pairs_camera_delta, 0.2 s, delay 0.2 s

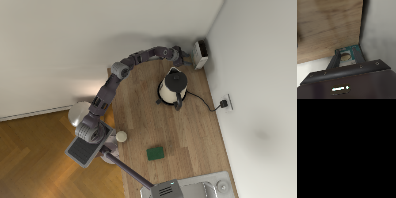R 250 -245 1164, 70 2 71, -18 -96 20, 45. Camera 1127, -1 -23 -97

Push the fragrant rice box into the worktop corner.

position x=-75 y=+7 z=-51 rotation rx=-0.2 ry=-0.2 rz=+0.3 grip=+49
